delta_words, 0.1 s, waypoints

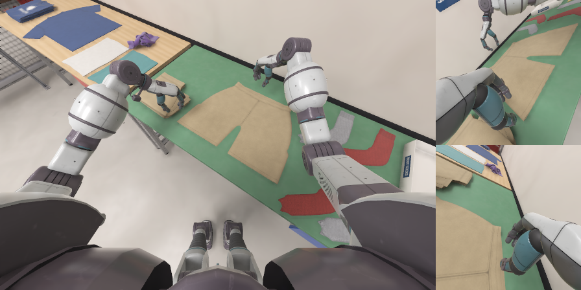R 242 580 707, 0 100 0, -48 0 88, 42, tips 21 27 153, 30 89 154, 6 89 154. L -223 583 513, 0 100 0, -90 0 -43, 42, tips 21 -27 153, 30 -89 155, 6 -89 155. Base. Head 0 63. Camera 1513, 0 89 45, 100 0 0

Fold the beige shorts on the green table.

R left 7 down 7 away 7 cw 1 close 1t500500500i500500500m500499500 L right 3 down 9 tipnear 1 cw 5 open 1t500500500i500500500m500500500 B500500500
